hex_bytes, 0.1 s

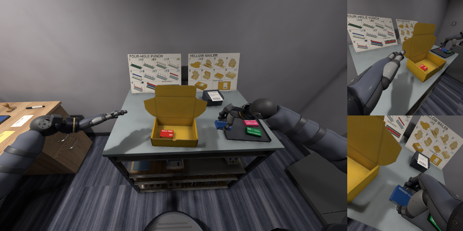R 252 445 399, -15 99 -1, -3 1 100, 43, tips 15 16 124, 21 74 125, 4 74 125, -13 74 122, -27 71 109. L -258 413 327, 70 70 -15, -34 15 -93, 29, tips 56 -104 74, 27 -143 97, 4 -154 102, -17 -145 97, -40 -123 85. Base. Head -2 44. Camera 1410, 0 69 72, 100 0 0

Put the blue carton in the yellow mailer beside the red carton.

9398048267EE826853B4C800800800800800800800800800800800800800800800800800800800800800B38800800800800800800800800800800800800800800800800800800800800
